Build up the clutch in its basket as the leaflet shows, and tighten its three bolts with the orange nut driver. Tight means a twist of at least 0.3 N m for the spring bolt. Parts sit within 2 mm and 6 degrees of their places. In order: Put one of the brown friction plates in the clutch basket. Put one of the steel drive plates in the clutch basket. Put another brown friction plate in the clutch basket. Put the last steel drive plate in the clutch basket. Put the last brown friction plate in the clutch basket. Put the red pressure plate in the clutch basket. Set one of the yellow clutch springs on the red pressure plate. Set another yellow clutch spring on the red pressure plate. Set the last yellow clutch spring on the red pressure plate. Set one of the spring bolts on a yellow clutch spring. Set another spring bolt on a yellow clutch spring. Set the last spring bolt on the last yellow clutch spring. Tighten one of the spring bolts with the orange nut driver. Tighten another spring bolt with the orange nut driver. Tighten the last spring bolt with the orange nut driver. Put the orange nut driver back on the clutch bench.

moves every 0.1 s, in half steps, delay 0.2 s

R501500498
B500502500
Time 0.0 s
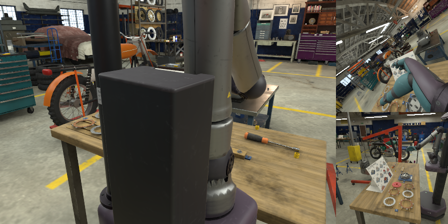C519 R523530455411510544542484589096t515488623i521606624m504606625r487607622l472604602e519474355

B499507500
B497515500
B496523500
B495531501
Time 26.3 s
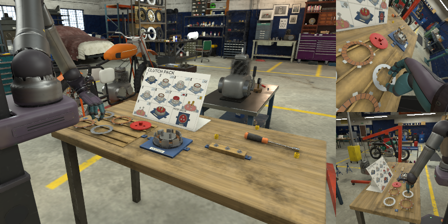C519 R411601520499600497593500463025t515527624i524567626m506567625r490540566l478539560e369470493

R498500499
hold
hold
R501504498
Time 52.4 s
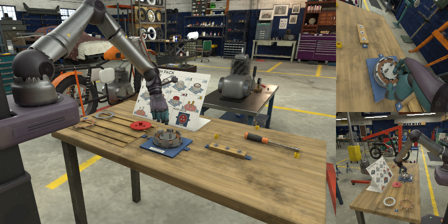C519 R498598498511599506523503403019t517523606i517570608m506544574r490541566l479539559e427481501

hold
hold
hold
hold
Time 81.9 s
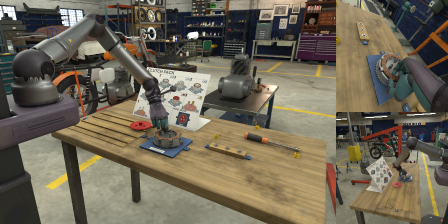C519 R498609498515599498523495403006t518532606i518562608m507544567r490541560l479541554e423494510

hold
hold
hold
hold
R499500498
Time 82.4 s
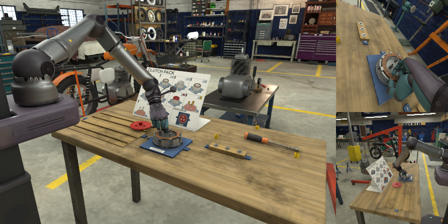C519 R498609498515599498523495403006t518531606i518562608m507544567r490541560l479541554e424495510

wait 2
Rt500501500i501497499
Rt499500500i500499500
Rt500498500i500502500
Rt500496500i499505500
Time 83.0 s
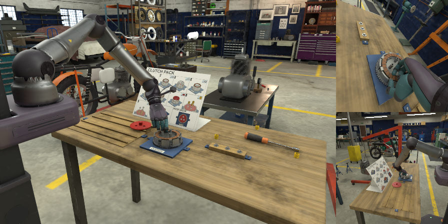C519 R498610498515599498523495403007t518531607i518562608m507544567r490541560l479541554e424495510

Rt500491500i499509499m500500502r500500502l500500501
R501500498t499493501m500499504r500499503l500498503
Rt499497500m500499505r500498503l500499504
Ri500501500m500500504r500499503l500499504
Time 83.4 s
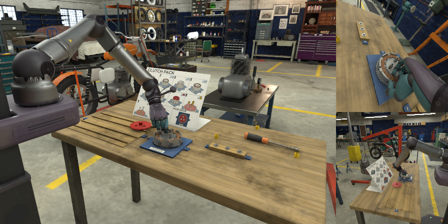C519 R498610497515599498523495403014t518526607i517567608m507544567r490541560l479541554e424495510

R501498498m500500503l500500502
R501496498r500500502l501500501
R499488498l501500501
R499478496r500501502
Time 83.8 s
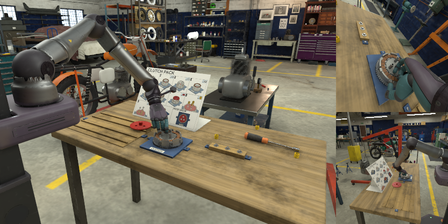C519 R498610498515599498523495403019t517523607i517571607m507544573r491540564l478539559e424495510

R499466496e499474489
R501452498e496464484
R501442498
R501436498
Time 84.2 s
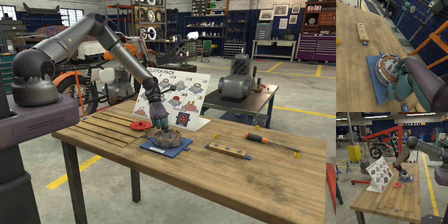C519 R497607497515599498523495403019t517523607i517571607m507543574r491540566l479539560e423493509

R501440498
R501452498
R501466496
hold
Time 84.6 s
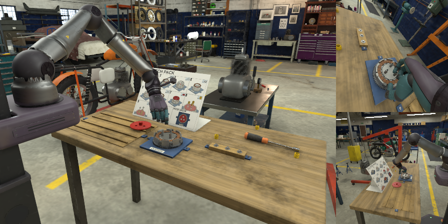C519 R498598498515599499523495403019t517523607i517571607m507543574r491540566l479539560e421486506

hold
hold
hold
hold
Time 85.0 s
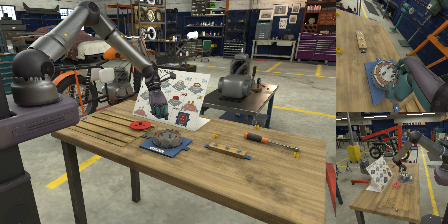C519 R498594497515599498523495403019t517523607i517571607m507543574r491540566l479539560e420483505

R499500498t501498504i500504506m499500505
Rt501489513i501514515m499502521
Rt501476517i503526517m498523542
Rt499471512i506528509m500555544
Rt500476503i506516502m501553527
Rt498488499i504507499m502539508
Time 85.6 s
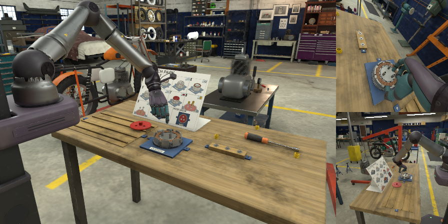C519 R498594497515599498523495403040t518512620i518587623m505547598r491540566l479539560e420483505

Rt498495499m501517500
hold
R498498499500498500500t499505501i500494500m500494499
R489492507499492502500t500511501i500488500m500489499
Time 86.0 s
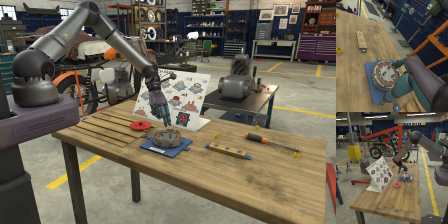C519 R498594497515599498523495403096t516489623i523604625m506604626r491540566l479539560e420483505

R475486520501484502500t500515501i500488500m500488500
R453480540504472501500t500512500i500488500m500487500
R433478557509460498500t500511500i500487500m500487500
R419484568511452497500t500512500i500488500m500488500
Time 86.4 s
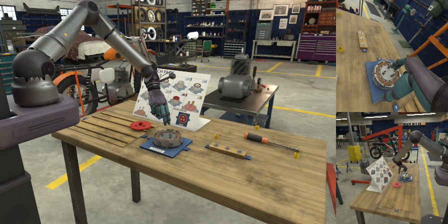C519 R496593499515599499526495404080t515499625i523593625m506595625r491540566l479539560e419482505

R414496573513450498500t500512500i500488500m500488500
R415516575502450507500t500511500i500493500m500488500
R420530574491450516500t500509500i500495500m500495500e472502504
R423538575481452522500t500502500i500496500m500496500
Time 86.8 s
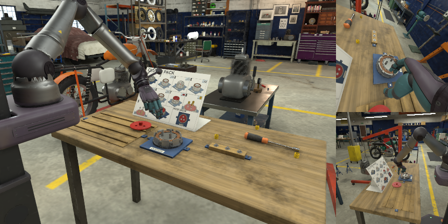C519 R485591509515599507548499412050t515514625i523578625m506579625r491540566l479539560e407476503

R426540574477452522500t500503500
R434532562482460518500t500503500m500497500r499500499
R447522547488468511500t500502500m500499500r499500500
R467512528494480507500
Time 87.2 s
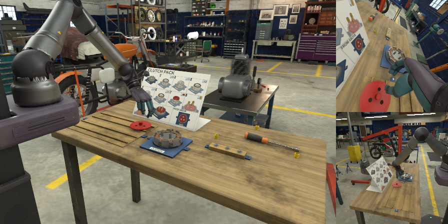C519 R472596522504600503570499428036t515521625i523571625m506572625r491540566l479539560e403477505

hold
hold
hold
hold
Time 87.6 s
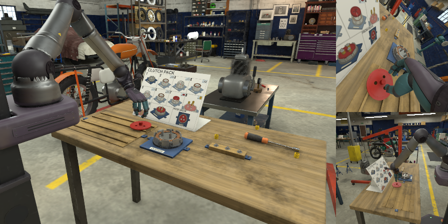C519 R465599528499600497579499439033t515523625i523571625m506571625r490540566l479539560e401479506

R501504498
R501512498
R501526498502500501500
R501536498
R501540498
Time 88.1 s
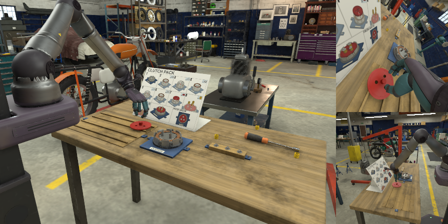C519 R465600528498600497580500439033t515523625i523571625m506571625r490540566l479539560e401480507

R501538498
R501532498
R501526498
R501520496
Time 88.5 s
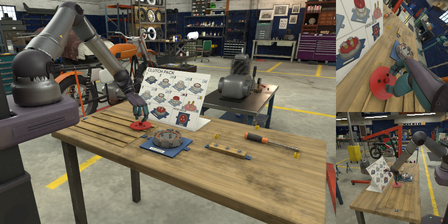C519 R465606529498600498580500439033t515523625i523571625m506571625r490540566l479539560e401484509

R501514496
hold
hold
hold
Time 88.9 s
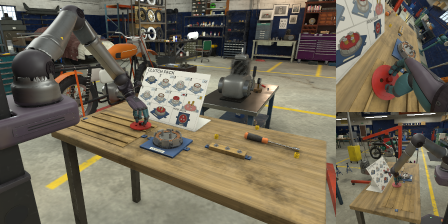C519 R465610529498600498580500439033t515523625i523571625m506571625r490540566l479539560e402487510

Rt500505500i500495500m500496500
hold
Rt500505500i500495500m500495500
Rt500505500i500495500m500495500
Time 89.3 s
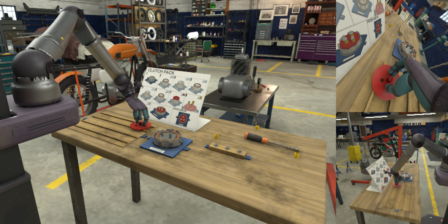C519 R465610529498600498580500439028t515525625i523568625m506569625r490540566l479539560e402487511

Rt500505500i500495500m500496500
Rt500505500i500495500m500495500
Rt500505500i500495500m500495500
Rt499500500i500495500m500495500
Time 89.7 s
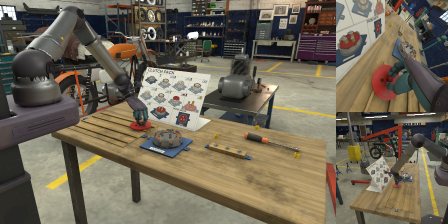C519 R465610529498600498580500439016t515531625i523562625m506563625r490540566l479539560e402487511

Rt500501500i500499500m501500500
Rt501510497i499496498m500497498r500500499l500500499
Rt502520493i499493497m500494497r500500497l500500497
Rt502525490i498489496m499490495
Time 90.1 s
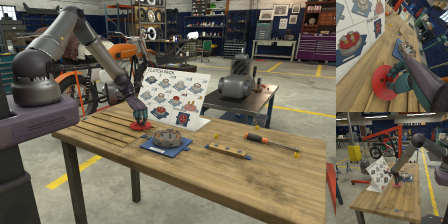C519 R465610529498600498580500439013t515531625i524559626m506560625r490540566l479539560e402487511

Rt502523491r500500497l501500497
Rm499489495r500500497l501501498
Rt502521492l501501498
Rr500500497l500500498
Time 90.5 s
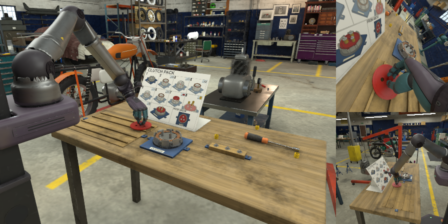C519 R465610529498600498580500439009t515535624i524559625m506560625r490540563l479539556e402487511

hold
Ri498489496m500490496r500501497l500500498
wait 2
R501494498r500501498l500501498
R501490498
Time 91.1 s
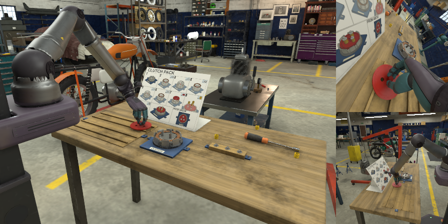C519 R465610529498600498580500439009t515535624i524559625m506559625r490541558l478540553e402487511

R499484498
R499478496r500501499l500501499
R499468496
R501460498
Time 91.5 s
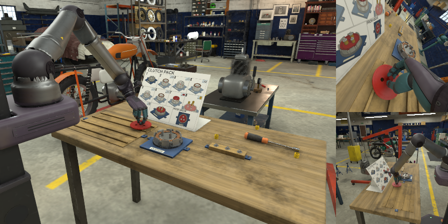C519 R465609529498600498580500439009t515535624i524559625m506559625r490542556l478541551e402486510

R501454498
R501454498
R501462498
R501472498
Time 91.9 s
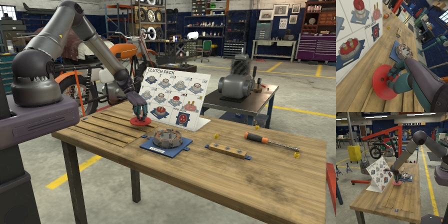C519 R465603529498600498580500439009t515535624i524559625m506559625r490542556l478542550e401482508

hold
hold
hold
hold
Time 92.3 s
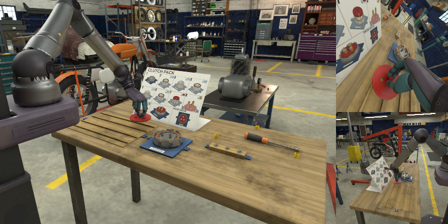C519 R465599529498600498580500439009t515535624i524559625m506559625r490542556l478542550e400479506

R511494483502504499500
R524490468502508499500e517488492
R544482444506514493500e520480487
R557474427512518489500e518474482
R562468418520520483500e499474481
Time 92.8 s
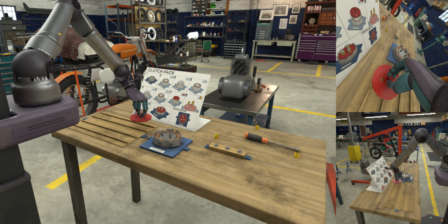C519 R467598527499600499579500438009t515535624i524559625m506559625r490542556l478542550e401478506

R559466419525520478500e484476483
R556466423526520476500e481482486
R556468425521520479500e493486489
R557474427507520492500
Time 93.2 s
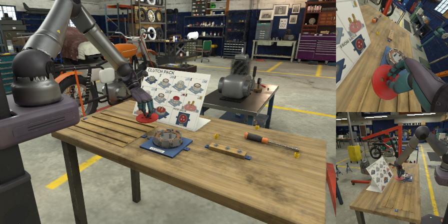C519 R476594516507600507572500431009t515535624i524559625m506559625r490542556l478542550e402474503

R560482430494518505500
R562492431483518516500
R564500431478520525500
R568512426478522525500
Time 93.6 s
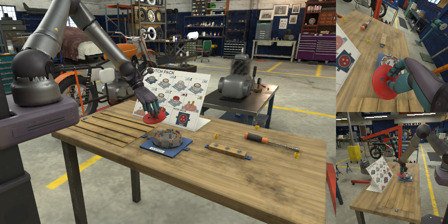C519 R485590505515598512564500423009t515535624i524559625m506559625r490542556l478542550e404472501

R568524424483522522500
R560532432490518514500
R546532445496514507500
R529522465
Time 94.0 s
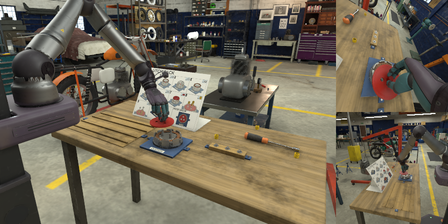C519 R495592493503600500555498417009t515535624i524559625m506559625r490542556l478542550e420474499

hold
R505502491500502500500
hold
hold
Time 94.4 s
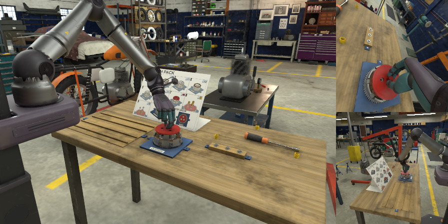C519 R501596486499600498550499413009t515535624i524559625m506559625r490542556l478542550e428478499

hold
R501498498m499489494r499501500
R501502498498500499500
R500504500
R498508499497498497500
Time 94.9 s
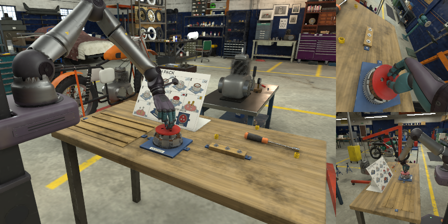C519 R501596486499600498550499413009t515535624i524559625m506559625r490543556l478542550e428478499

R498510499
R498512499
R498512499
R499512498
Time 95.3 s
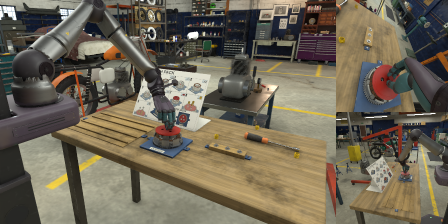C519 R501597486500600496550497413009t515535624i524558625m505559624r489543556l478542550e427480500

R499512498
R501512498
R501510498
R501510498
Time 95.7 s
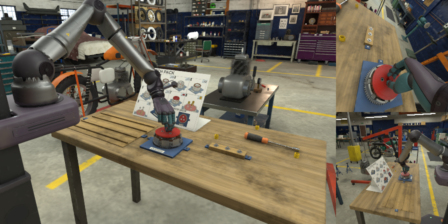C519 R501599486501600496550496414009t515535624i524558625m505559624r489543556l478542550e427481501

R501508498
R501506498
hold
hold
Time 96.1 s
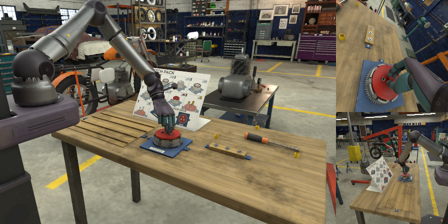C519 R501601486501600496550496414009t515535624i524558625m505559624r489543556l478542550e428483502

Ri498488495m500490495
hold
hold
Rt501511497i499494498m500495498
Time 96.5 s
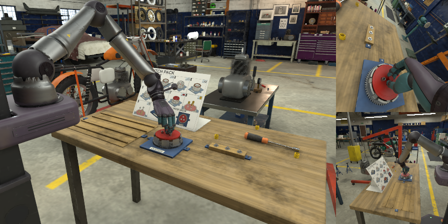C519 R501602486501600496550496414009t515535624i524558625m505559624r489543556l478542550e428483502

Rt500501500i500501500m500500501
Rt500498500i500503500m500502500
Rt500497500i500505500m500504500
Rt500494499i500508500m500508500r500499502l500499501
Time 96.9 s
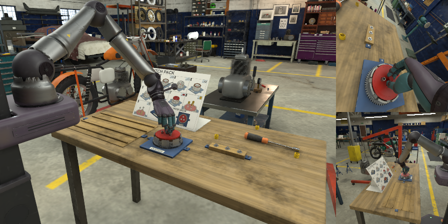C519 R501602486501600496550496414010t515533625i524558625m505559625r489543556l478542550e428483502

Rm501509500r500500504l501498505
Ri500503500m501510501r500499505l501499504
Rt500499500m502510502r501497505l501498504
R501500496r501498504l501499504
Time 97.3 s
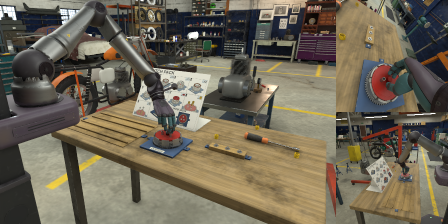C519 R501602486501600496550496414021t515528624i524566625m505563623r490542558l478541552e428483502

R501498496m502509503r500498503l500499504
R504492495m501510503r500500502
R504482495r500500502l500500502e503484488
R504468495500500500500m501510503
